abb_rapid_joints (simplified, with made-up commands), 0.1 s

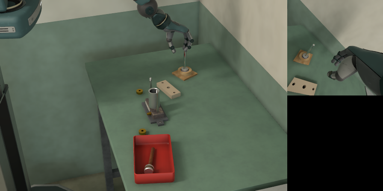R joints -13 61 95 -16 -3, 663 157 196, 8 -2 -100, 96 28 7, 30, tips 15 24 124, 24 69 125, 6 69 125. Torso joints 936. Base. Camera 577 -1511 1090, -3 83 -55, 100 1 -4
MoveAbsJ [-13.4,60.8,94.7,-16.4,-3.5], v10, fine, tool0;
g_MoveTo 29.9;
Set_thumb [15.1,24.5,124.2];
Set_index [24.1,69.3,125.2];
Set_middle [6.3,69.4,125.0];
Set_torso [936.5];
Set_base [0.0,0.0,0.0];

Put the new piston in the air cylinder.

MoveAbsJ [-17.8,64.0,87.5,-12.9,-1.3], v300, fine, tool0;
g_MoveTo 30.4;
Set_thumb [15.0,23.9,124.3];
Set_index [24.1,69.4,125.2];
Set_middle [6.3,69.5,125.0];
Set_base [-0.1,0.0,0.0];
